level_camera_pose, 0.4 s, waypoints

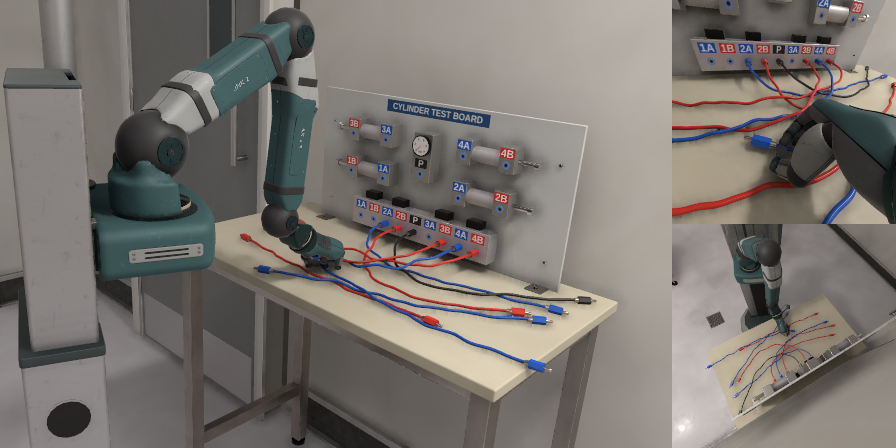R -2 548 1361, -10 81 57, 99 1 16, 0, tips 18 34 106, 19 51 108, 6 43 73. Base. Camera 1396, 2 31 95, 100 -5 0
R499637590490581557599501516000t500500500i500500500m500500500 B500500500

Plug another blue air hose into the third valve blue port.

R499629590490581557599500516000t503524485i505480483m500500495
